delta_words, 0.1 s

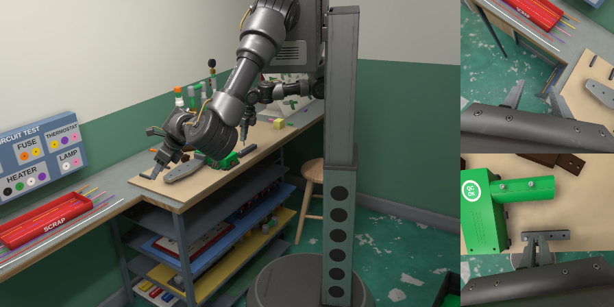R 1 705 1715, -19 98 10, 48 0 88, 8. L -299 611 1243, -55 82 14, 26 0 97, 50. Base. Camera 797, -3 41 91, 100 8 0

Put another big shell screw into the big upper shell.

R left 19 up 26 near 30 tipaway 0 close 8 L right 0 B500500500
